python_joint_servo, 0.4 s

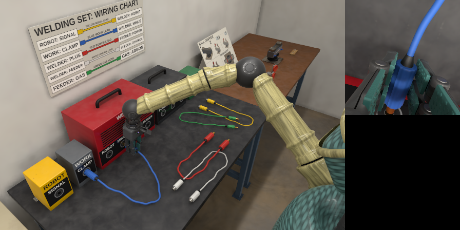R joints 125 16 44 83 -52 -62 41, 868 -46 68, 10 1 -99, -7 100 0, 25. Torso joints 470. Base. Camera 147 524 932, 52 -61 -60, -76 -64 0
arm.servo_j([2.185, 0.276, 0.774, 1.442, -0.913, -1.081, 0.720])
arm.gripper.move(0.025)
torso.move(0.470)
base.move(0.000, 0.000, 0.000)

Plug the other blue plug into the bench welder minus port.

arm.servo_j([2.175, 0.268, 0.774, 1.416, -0.908, -1.086, 0.707])
arm.gripper.move(0.000)
